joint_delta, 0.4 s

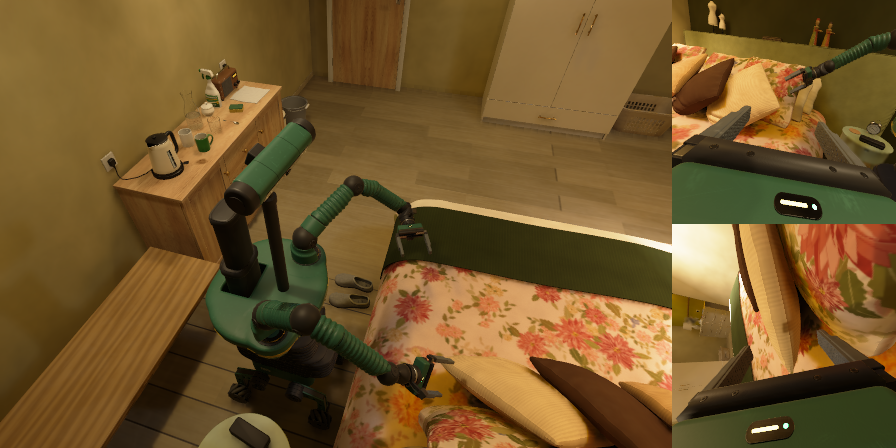R joints 30 39 23 93 72 25 -52, 710 -199 881, 71 42 -57, -13 -71 -69, 110. L joints 62 59 28 81 53 88 46, 532 317 905, 38 -92 -7, -93 -38 -5, 110. Torso joints 475. Base. Camera 532 -848 2209, -21 67 -71, 96 29 -1

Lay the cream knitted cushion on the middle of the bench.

R478542501459500482499500 L499501500498500500501500 B500500500
